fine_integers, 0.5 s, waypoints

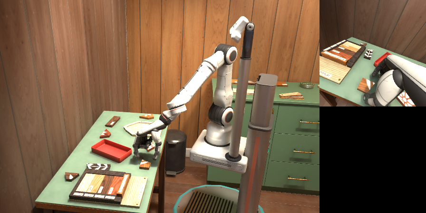R 331 453 53, -6 30 -95, 98 22 0, 42, tips 21 23 177, 22 110 178, 9 62 105, -14 57 94, -30 55 85. Base. Camera -224 1597 874, 36 -85 -40, -92 -39 1
33090,45269,5322,-18059,-22481,-2883,4231,2127,2267,17665,2155,11039,17842,913,6216,10514,-1378,5725,9384,-3039,5536,8463,0,0,0

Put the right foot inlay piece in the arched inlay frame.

33014,46388,4274,-18086,-22437,-2868,4352,2150,2213,17667,2075,11010,17839,914,6215,10523,-1385,5738,9332,-2967,5545,8393,0,0,0
